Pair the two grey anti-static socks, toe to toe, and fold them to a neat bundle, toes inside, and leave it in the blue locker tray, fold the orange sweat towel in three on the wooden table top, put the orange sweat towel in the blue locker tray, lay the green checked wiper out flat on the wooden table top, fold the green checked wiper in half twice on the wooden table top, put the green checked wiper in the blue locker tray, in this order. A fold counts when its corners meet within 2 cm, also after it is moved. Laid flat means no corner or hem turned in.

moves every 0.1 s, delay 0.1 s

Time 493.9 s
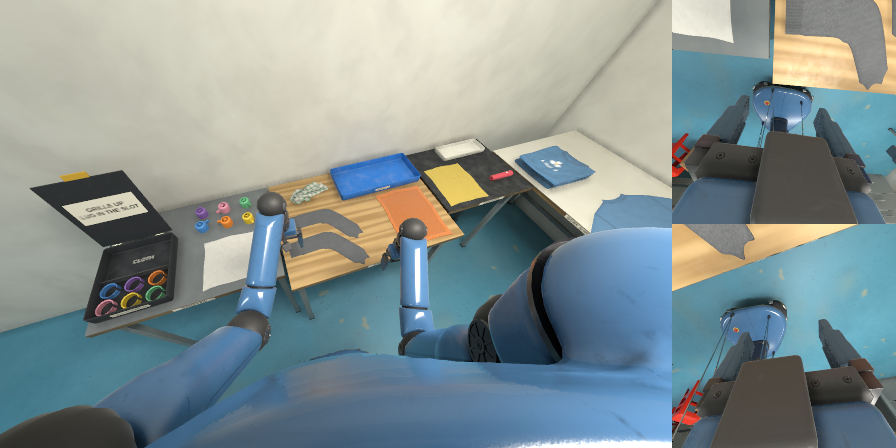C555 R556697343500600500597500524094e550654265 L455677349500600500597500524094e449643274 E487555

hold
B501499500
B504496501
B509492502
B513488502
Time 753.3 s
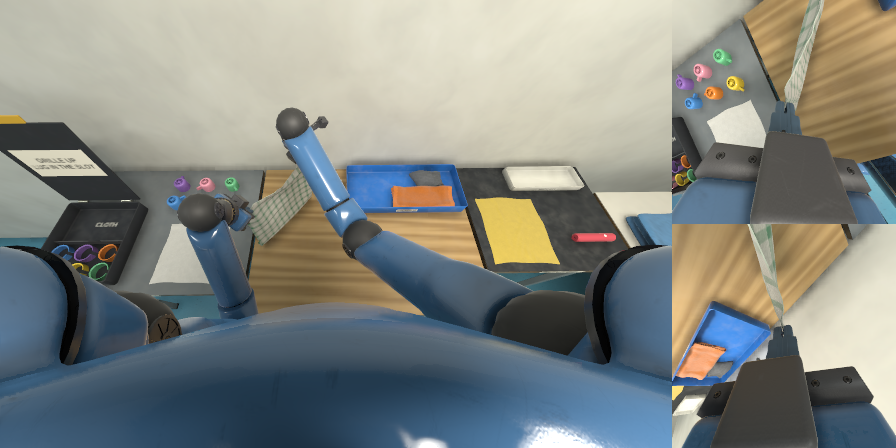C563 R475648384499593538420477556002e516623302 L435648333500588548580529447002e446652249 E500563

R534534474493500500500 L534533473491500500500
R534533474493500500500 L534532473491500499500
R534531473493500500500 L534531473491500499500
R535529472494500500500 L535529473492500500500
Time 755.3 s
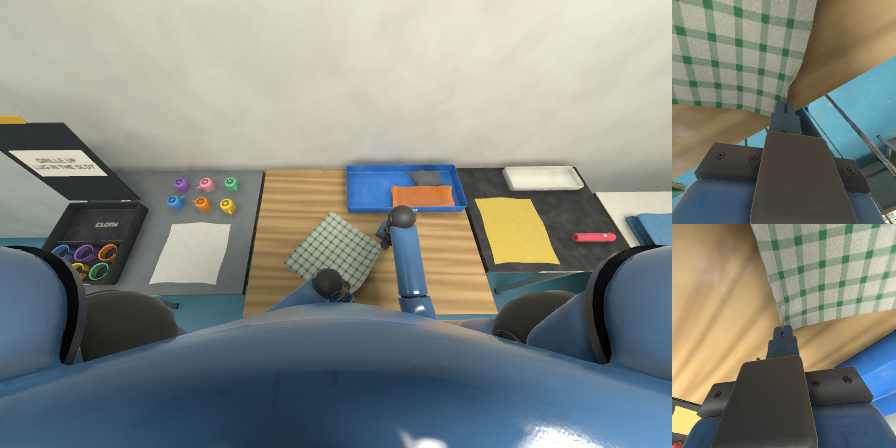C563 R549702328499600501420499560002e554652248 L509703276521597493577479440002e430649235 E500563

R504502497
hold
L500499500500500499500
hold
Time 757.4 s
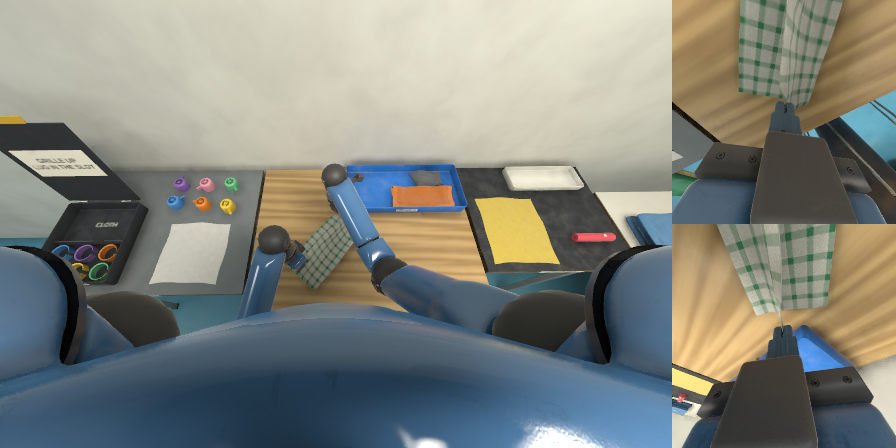C563 R506691359523597500423518561002e531638289 L467690307516599496578485440002e444651233 E500563

R481528515501501492500 L480532515490500495500
R486522511501501494500 L486524510492500496500
R492514505 L492514505
R498505502501500499500 L497505502499500500500
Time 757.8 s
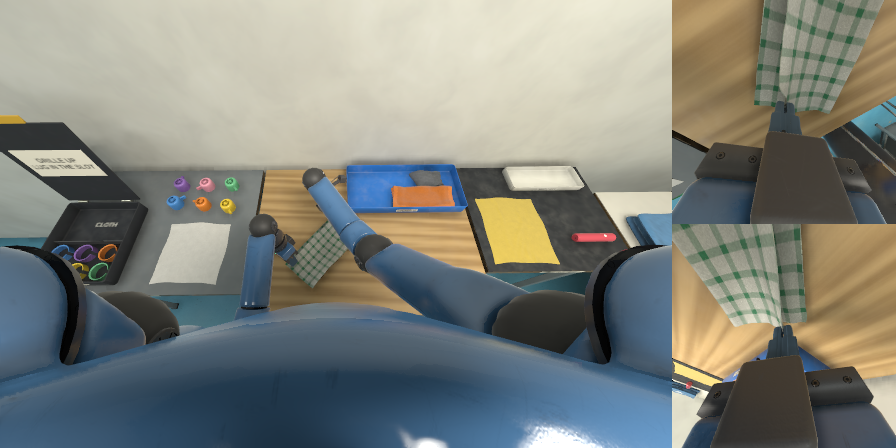C563 R500700364532595500426525562002e524631296 L460701312522596484577473442002e447651241 E500563

L500500500500500500500
R501499499500500500500
hold
hold
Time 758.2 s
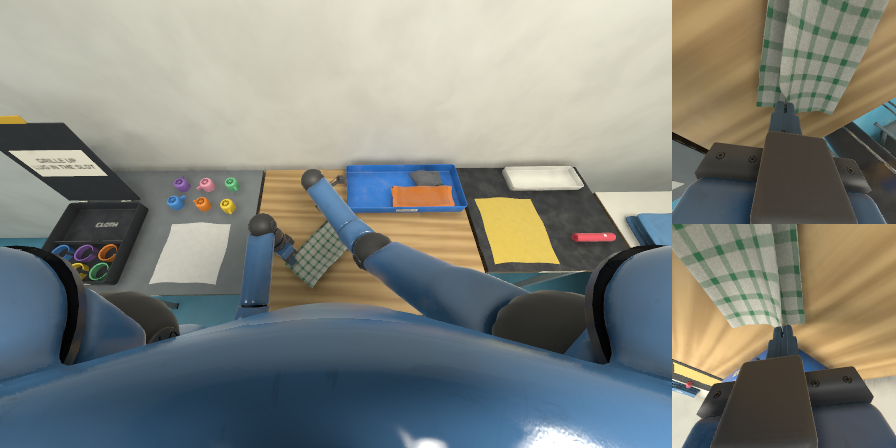C563 R500701364532595501426525562002e522630297 L460701313522596484576473442002e446651242 E500563

R498507501500501500500 L496508502498501498500
R497514502500502500500 L493516505497502497500
R496516502500503500500 L491517506497503497500
R496514502500503500520 L492515505498503497520
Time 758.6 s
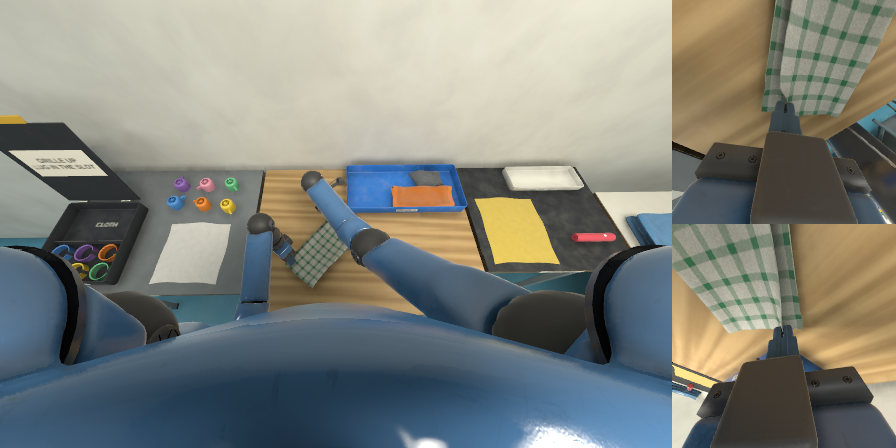C563 R499706365533595500428525564002e520626300 L457707314525595480574468441002e446652246 E500563

R497508501 L495509503499501498500
R499502500
hold
hold
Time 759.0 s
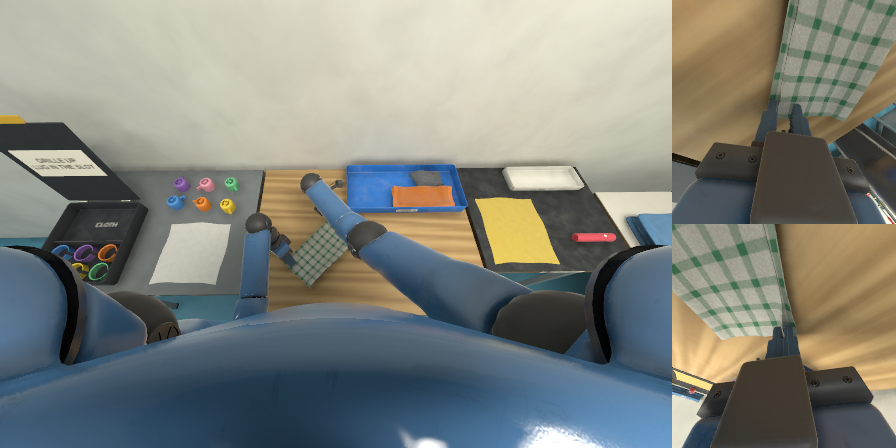C563 R498708365533595499429525565017e519624302 L456709315527594479573466440022e446652247 E500563

hold
R499499501500500501522 L499499501501500501522
R496491503500499508500 L496491503505500506500
R494482505500499514500 L494482505510500512500
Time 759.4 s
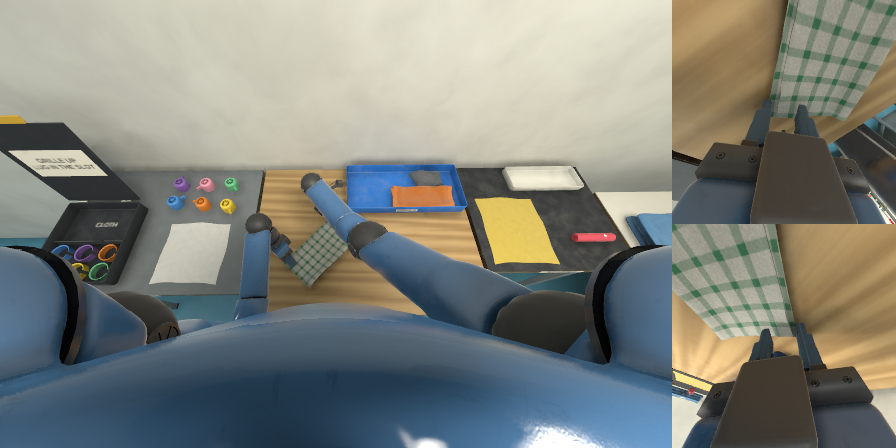C563 R497707365528596499427521565044e521626300 L455707315523596482574471439044e447652246 E500563

R494480504500499516500 L493479505512500514500
R494482504500498515500 L494481503510500512500
R496489502500499509500 L496489502506500507500
hold
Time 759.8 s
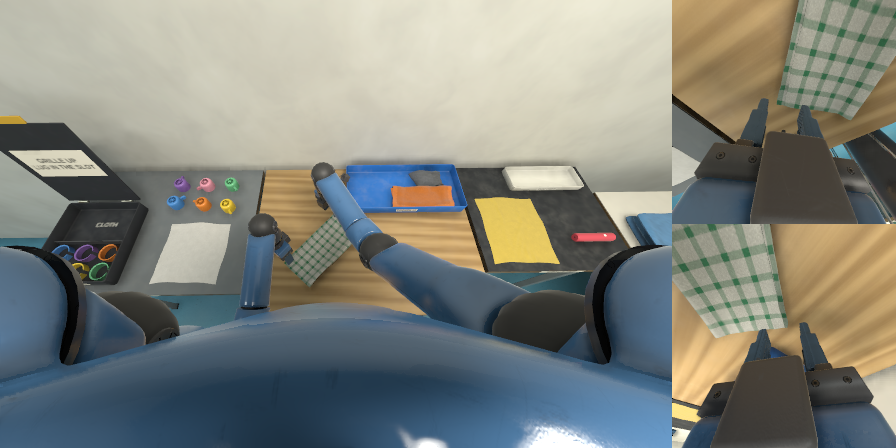C563 R494699368508600500423506564044e527632298 L452700317506600496577493437044e446651241 E500563

hold
L499500501500500500500
B499500500
B491500500
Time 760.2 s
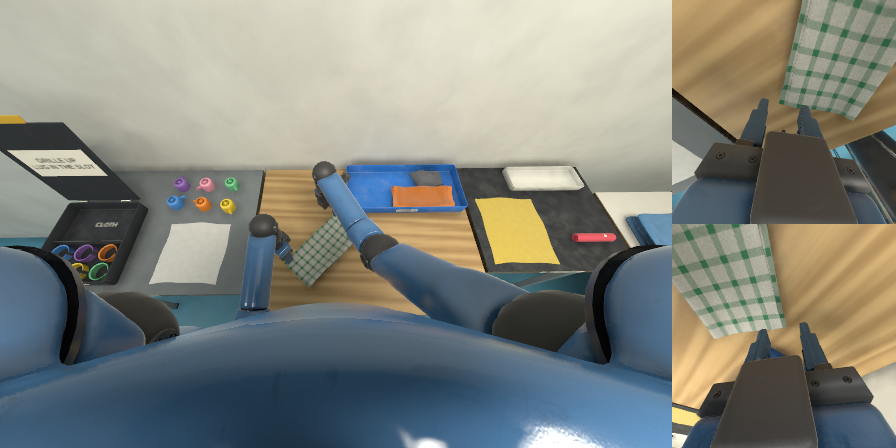C563 R495700367508600500423506564044e528632297 L452700317506600496577493436044e447651240 E500563

L501499499 B477501500
R500498498 B468502499
B470501499
B483500500
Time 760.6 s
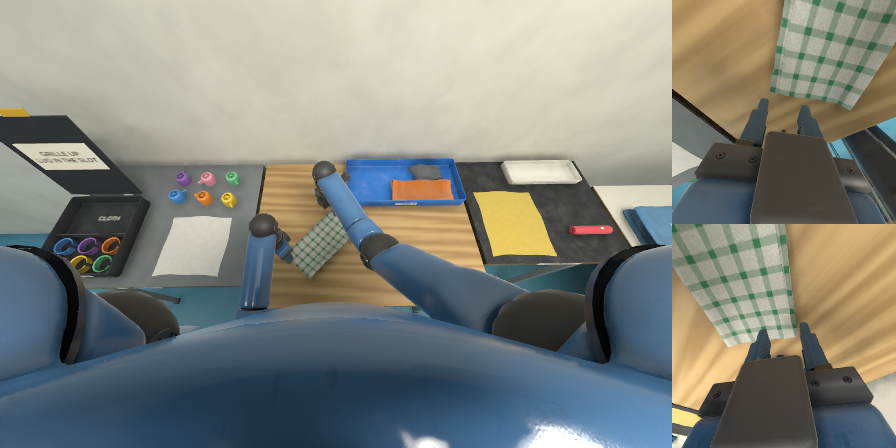C563 R494700367508600499423507564044e527632298 L452700317506600496577493436044e446651241 E500563

hold
hold
hold
hold
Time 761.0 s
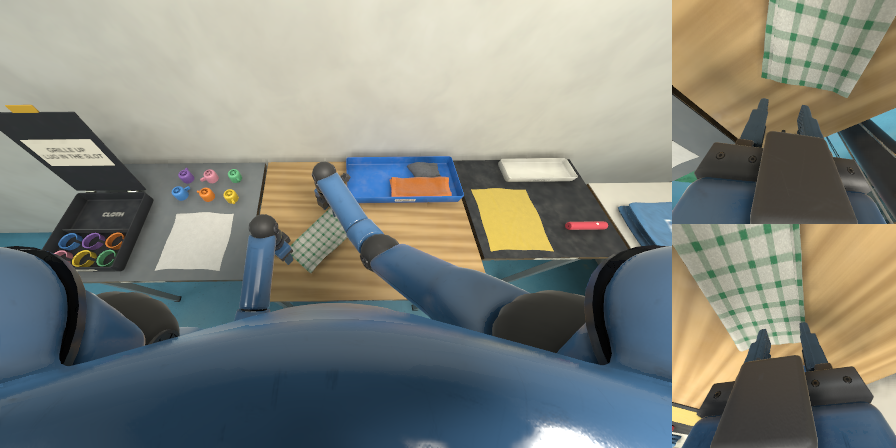C563 R494700366508600499423507564044e527632296 L452700316506600496577493437044e446651238 E500563

hold
hold
hold
hold
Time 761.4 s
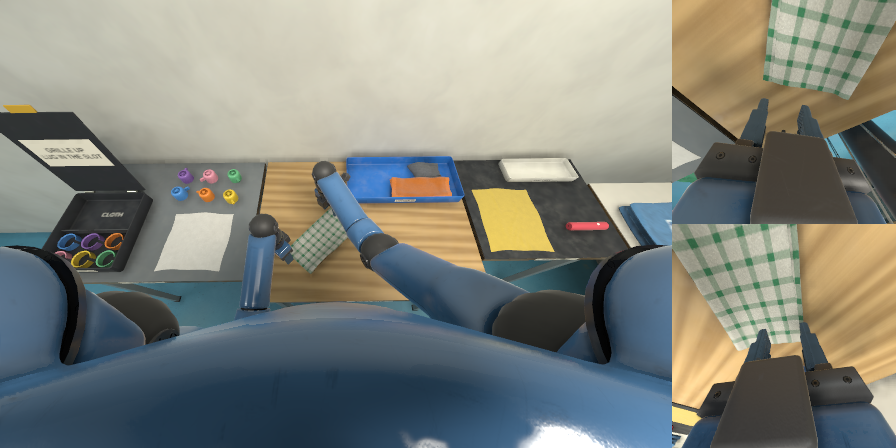C563 R495699368508600500423506564044e527632299 L453700318506600497577493436044e446651242 E500563

hold
R496500490501509500487 L500500504501509500487
R491497474502519501500 L500497503502519500500
R488495462503526501500 L500495503504526500500
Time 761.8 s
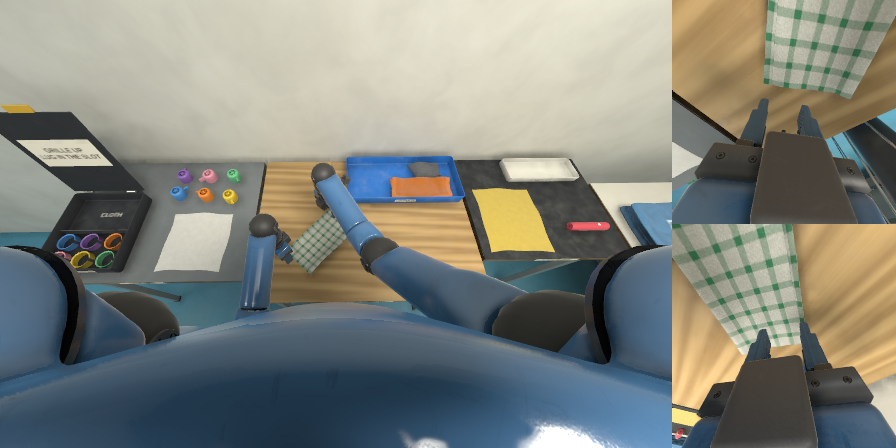C563 R493699361507600500433505574044e528635291 L452700317506600497567494426040e446651240 E500563

R486494458504530501500 L500495504504531499500
R485495456503533501500 L500496506504533499500
R485497456503533501500 L500497508504533500500
R485499456503533501500 L500498508504533500500
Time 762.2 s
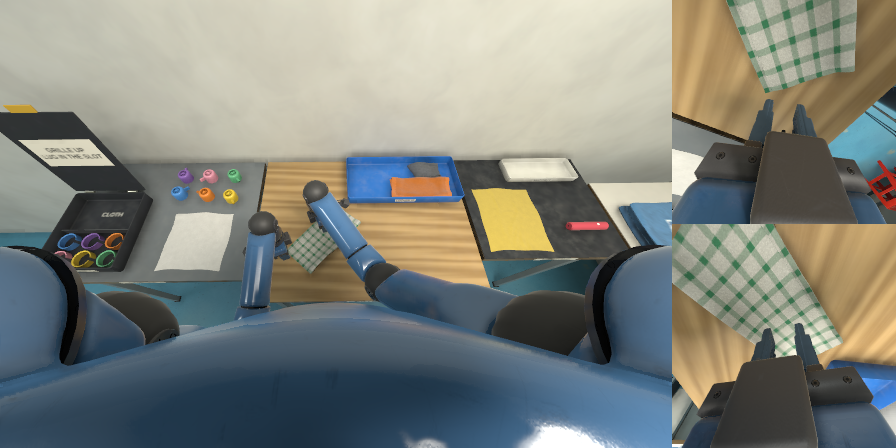C563 R487697346506600503469499595031e530641282 L452698321506600500531498405031e446651242 E500563

R485501456503534502500 L500500507504533501500
R485504456503534502500 L500503506505533501500
R484506456502533502500 L500505506505534501500
R484506457502533502500 L500506505504533501500
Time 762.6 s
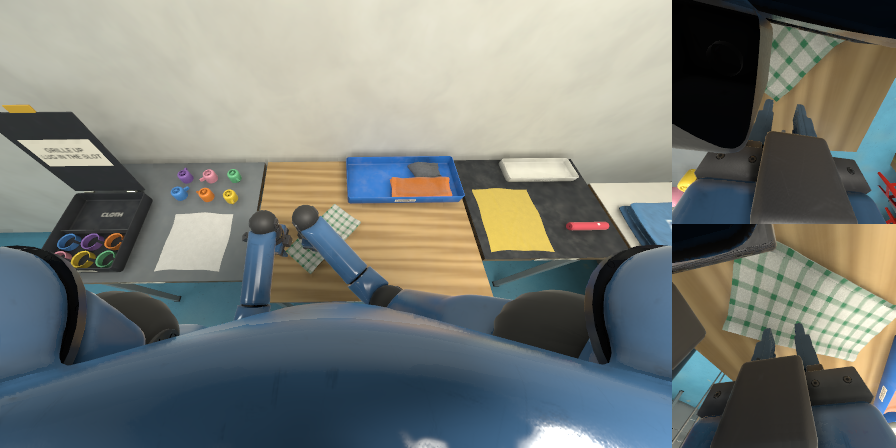C563 R480698324506600505525494597031e534647266 L452699324506600504474505404031e446651242 E500563

R486506459503532502500 L500506506504531502500
R489506467502526502500 L500505505504525501500
R492504476501519502500 L500503504503518501500
R495501487501510501500 L500502502501510501500
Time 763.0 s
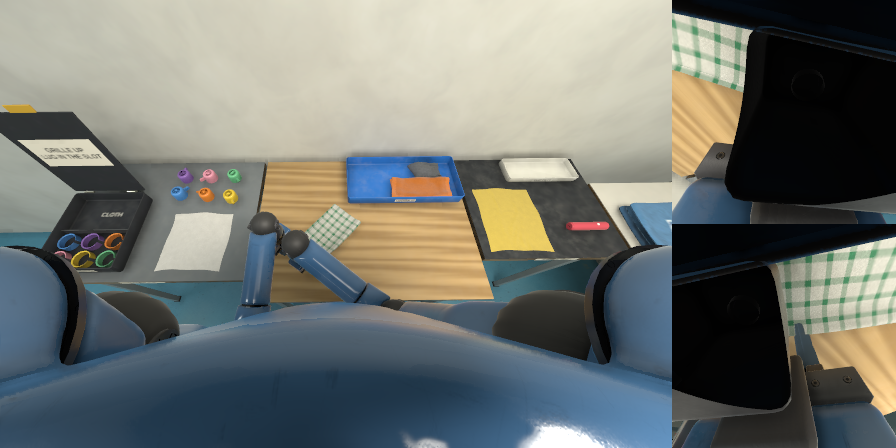C563 R475700309505600507561492579031e537649259 L452701326506600507439509421031e446651242 E500563

hold
hold
hold
hold
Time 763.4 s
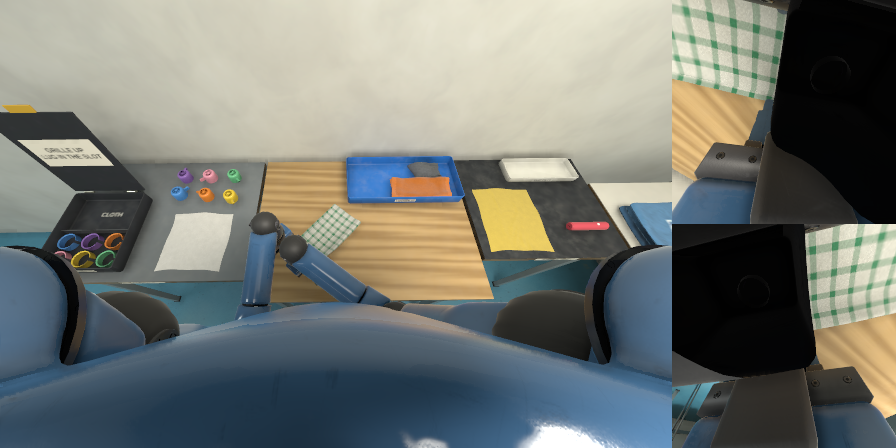C563 R474701308505600507563491577031e537649259 L452701326506600507437509423031e446651243 E500563

L500499499
L500499498
hold
hold
L500499500
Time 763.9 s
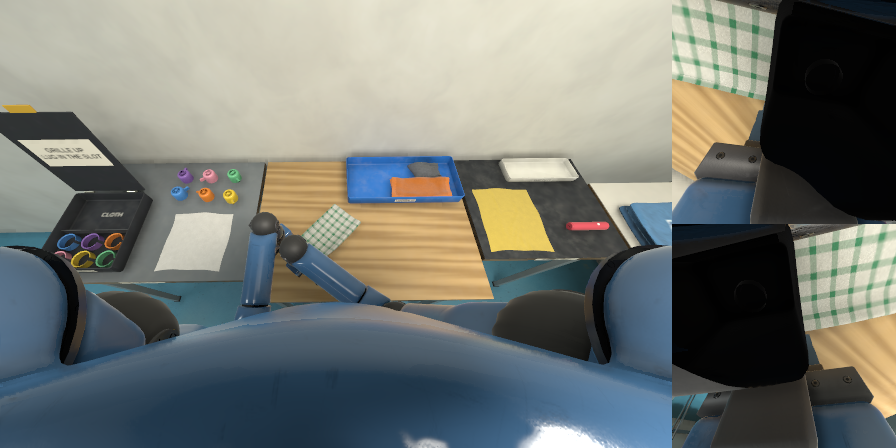C563 R474701308505600507563492577031e537649259 L452701326506600507437509423031e446651242 E500563

hold
R500502500 L500502500
R501513501 L502511500
R502523502499501500500 L504521500
R502525502 L503524500
R501521502 L502521500
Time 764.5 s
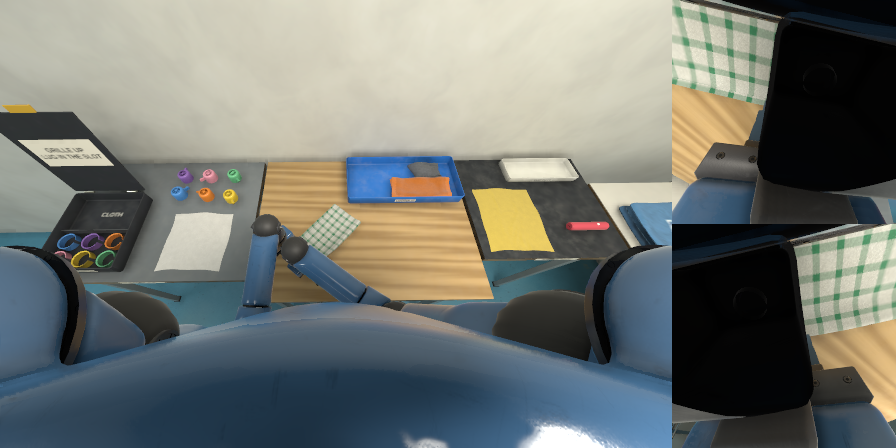C563 R475707308505600506563492577031e537649259 L453707326506600507437509423031e446651242 E500563

R500513500 L501512500
hold
R500503500
R500503500500500500470 L500503500500500499469
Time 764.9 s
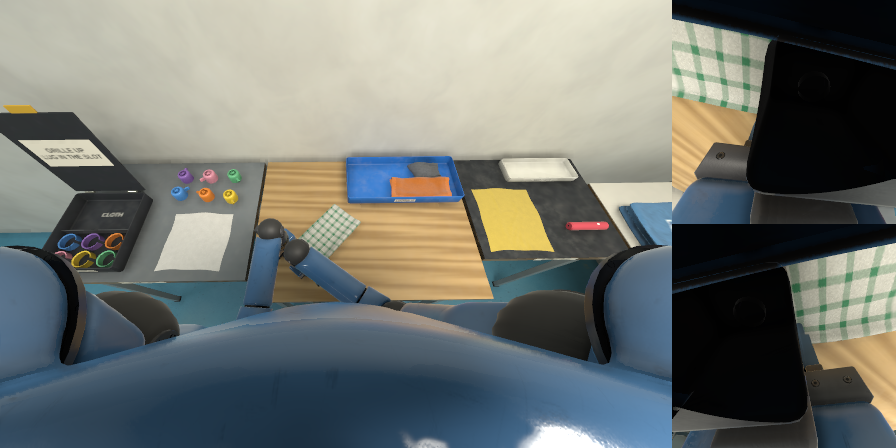C563 R475711309505600506564492577030e537649260 L453711326505600507437509423031e446652243 E500563

hold
hold
hold
hold
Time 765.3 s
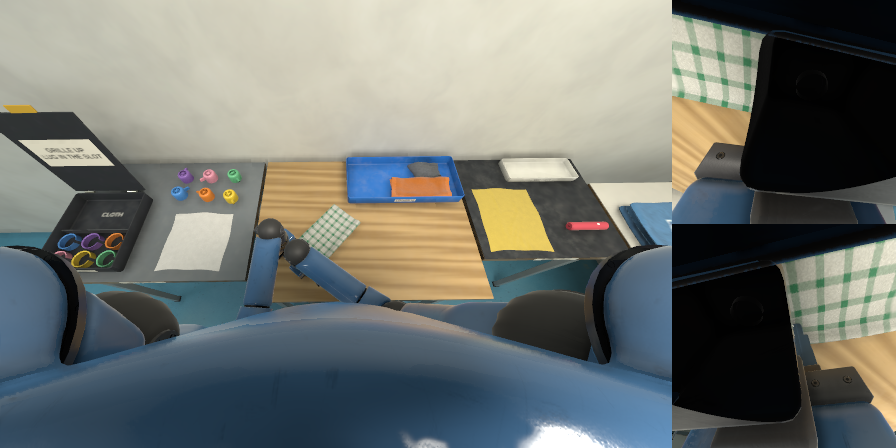C563 R475711309505600506564493577013e537649260 L453711326506600507437509423012e446652243 E500563

R502503501500500499500 L501503501
hold
hold
hold
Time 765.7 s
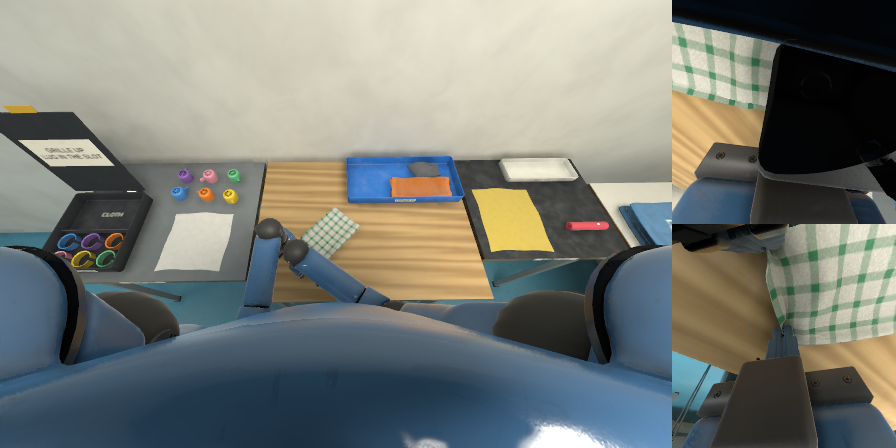C563 R474711309505600506564492577003e537649260 L454711326506600507437510423002e446651242 E500563

hold
R503494501499500501500 L501495501499500501500
R505485503497500502500 L503485502497500502500
R505477505496500502500 L504477505497500503500
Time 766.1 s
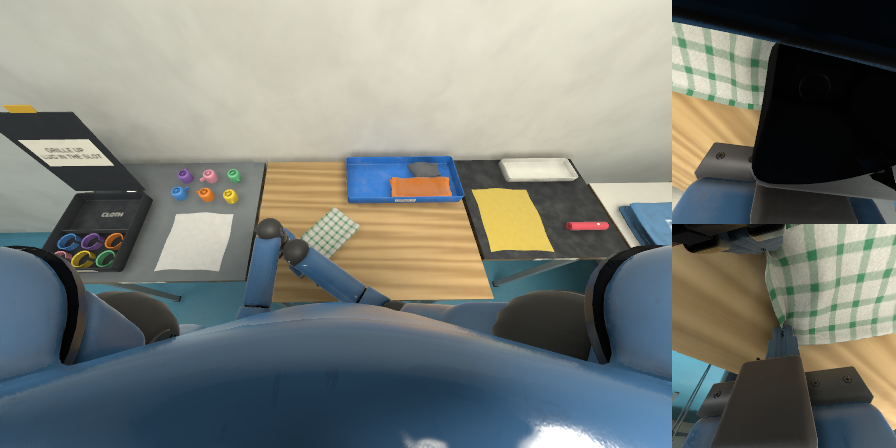C563 R475709309504600505564493577003e538649260 L454709326506600506437508423002e446652244 E500563

R504475505497500502500 L504474505497500503500
R503478504497500502500 L504477504497500503500
R502482502497500502500 L503482503497500502500
R501490501 L502490502
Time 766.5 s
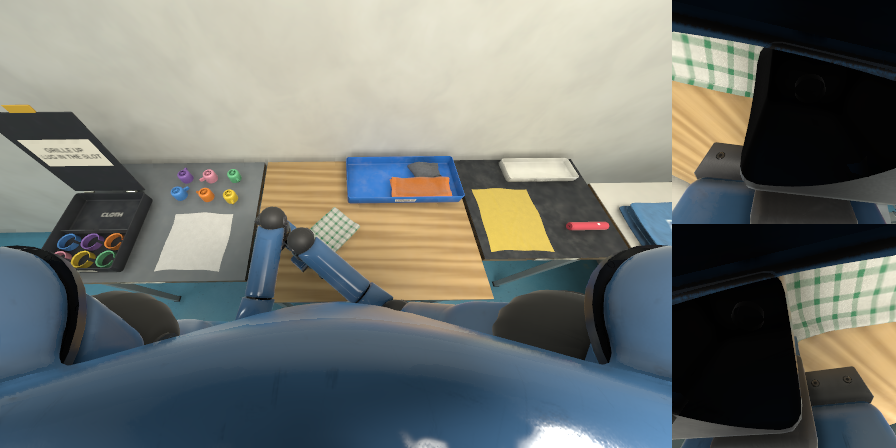C563 R477700311501600501564499577003e538649260 L456700328502600502437503423002e447652248 E500563

hold
R500500500
hold
R501498500 L500498500
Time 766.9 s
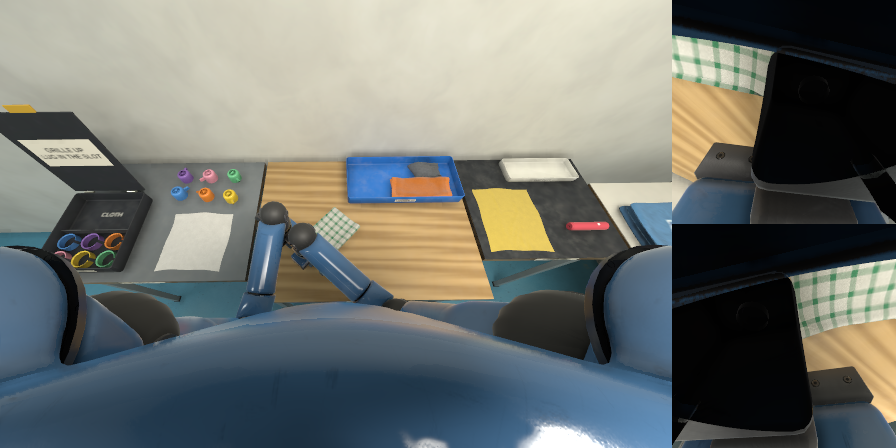C563 R477698311500600500564500577003e538649261 L456698329501600501437501423002e447651250 E500563

R506488503501501500500 L505487502502501501500
R511476507503501500500 L511475506505502501500
R518468511506501500500 L518467512507502500500
R523466515509502500500 L523465516507501500500
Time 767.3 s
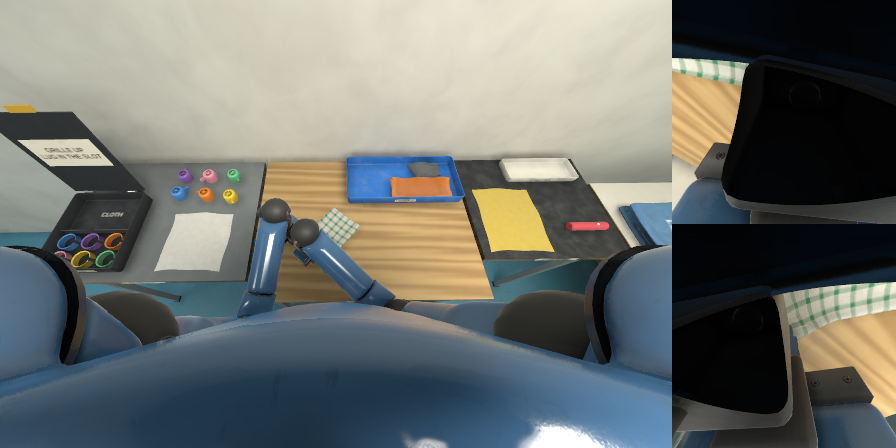C563 R482688314499600505565497576003e540650260 L461688331500600507435506424002e448651251 E500563

R522472515510501499500 L522471516506500500500
R518481513509500499500 L518481513505500500500
R510490508 L510491508
hold
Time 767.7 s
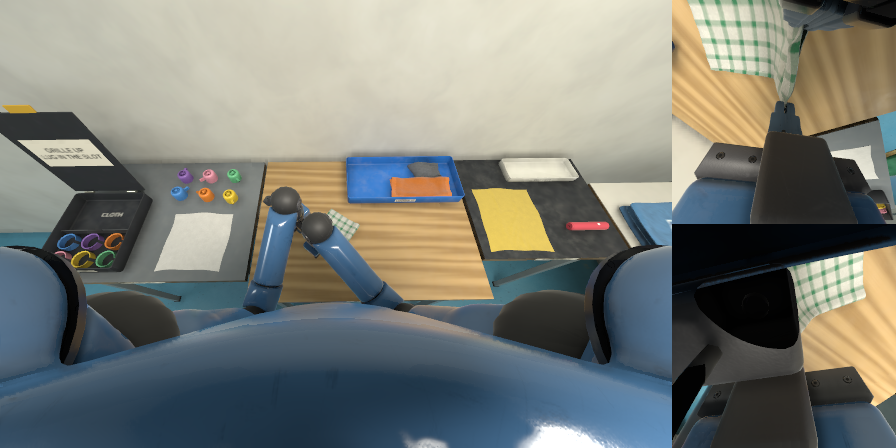C563 R489679320500599516566488575003e543650258 L468679337500599514435511425002e449651257 E500563

hold
R499500499501500500500
L500499500
hold
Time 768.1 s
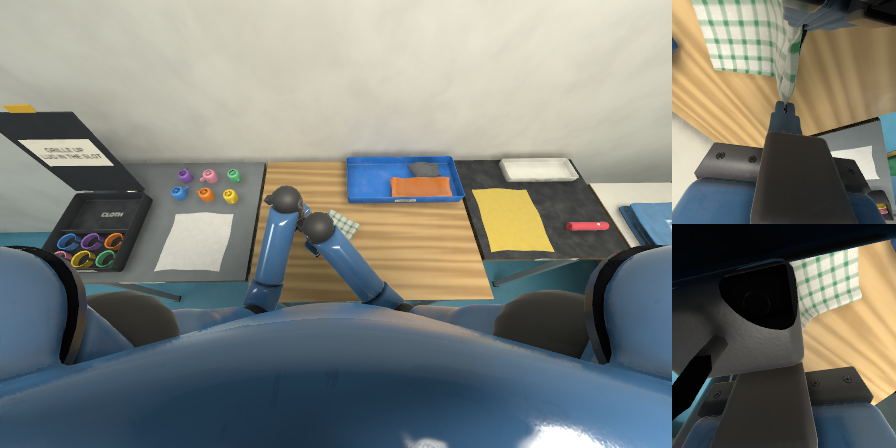C563 R489679320500598517566487574003e543650258 L468679337500599514435511425002e449651257 E500563

hold
hold
R500500500
B503498500
B511494500
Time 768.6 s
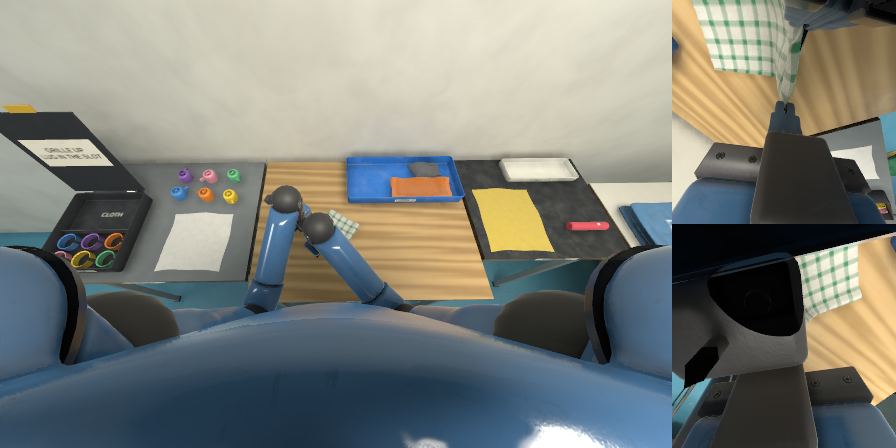C563 R489679320500599517566487574003e543650258 L468679337500599514435511425002e449651257 E500563

R501500501 B520488500
L502501503500500500500 B525485500
L502502504 B525486499
B520489499
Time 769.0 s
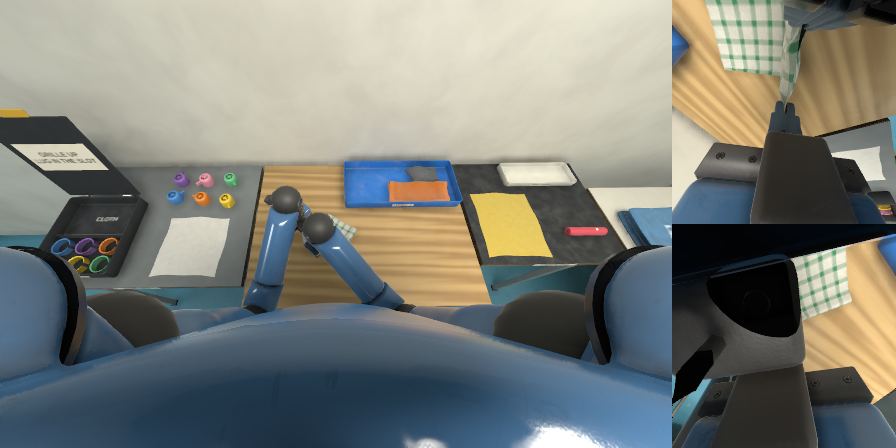C563 R489679320500598517566487574003e544650260 L468679337500599515435511425002e450651258 E500563

B510494500
hold
hold
hold
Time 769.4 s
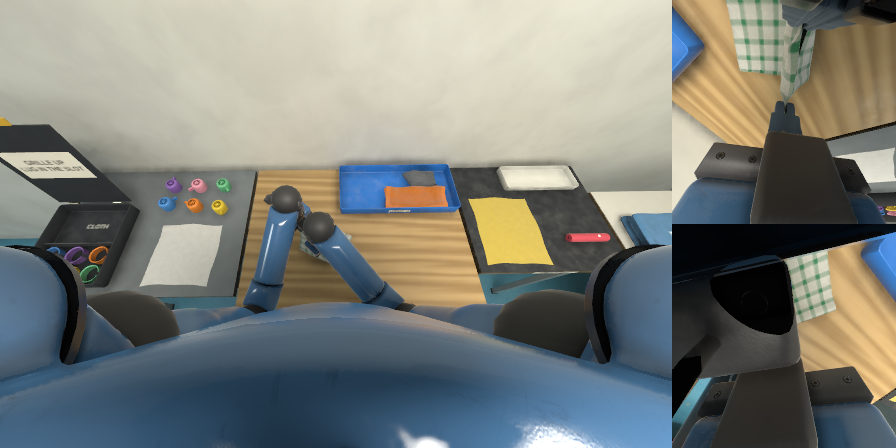C563 R489679319499599517566488574003e543650257 L468679337500599514435511425002e449651256 E500563

hold
hold
hold
hold
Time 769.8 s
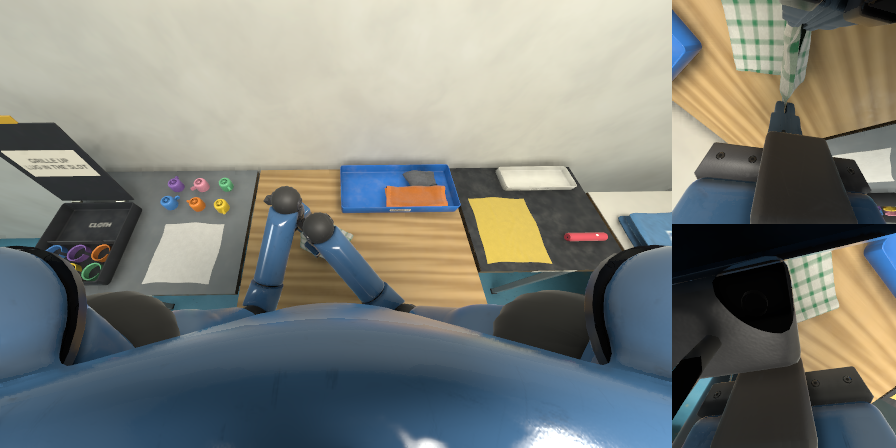C563 R489679320500599517566487574003e543650258 L468679337500599515435511425002e449651256 E500563

hold
hold
hold
hold
